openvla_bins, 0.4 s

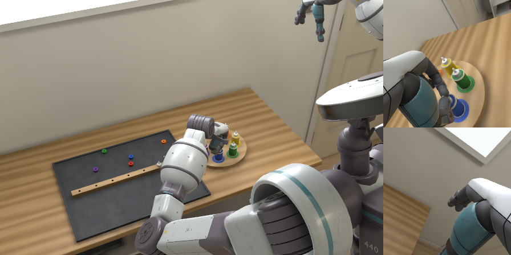R 434 -364 1589, -1 76 65, -37 -60 71, 119, tips 21 -14 152, 30 130 154, 6 130 155. L 110 89 1763, 3 72 70, -45 63 -63, 0, tips 24 -48 131, 28 -69 133, 9 -55 79. Camera 1272, 1 -77 -64

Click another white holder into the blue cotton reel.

128 128 128 128 128 128 255 128 128 128 128 128 128 128 128 128 128 117 120 128 128 128 0 128 128 128 128 128 128 128 128 128
